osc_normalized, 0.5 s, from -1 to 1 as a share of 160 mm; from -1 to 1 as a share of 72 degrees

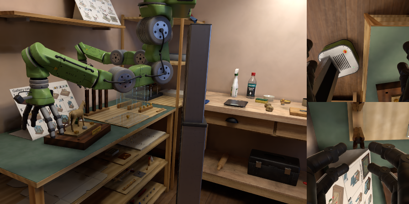R 609 -418 1049, -4 -8 -100, -92 40 0, 30, tips 18 -23 146, 18 23 147, -18 23 146, -18 -23 146. L 440 449 1046, 0 0 -100, 92 -39 0, 126, tips 18 74 147, 18 -74 147, -18 -74 147, -18 74 147. Base. Camera -18 1244 1356, 8 -97 -23, -99 -10 4

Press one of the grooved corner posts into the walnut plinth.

[-0.009, 0.008, -0.204, -0.009, -0.003, 0.000, 0.51, 0.000, 0.000, 0.000, 0.000, 0.000, 0.000, 0.000, 0.000, 0.000, 0.000, 0.000, 0.000, 0.000, 0.000, 0.000, 0.000, 0.000, 0.000, -1.00, 0.000, 0.000, 0.000, 0.000, 0.000, 0.000, 0.000, 0.000, 0.000, 0.000, 0.000, 0.000, 0.000, 0.000, 0.000]
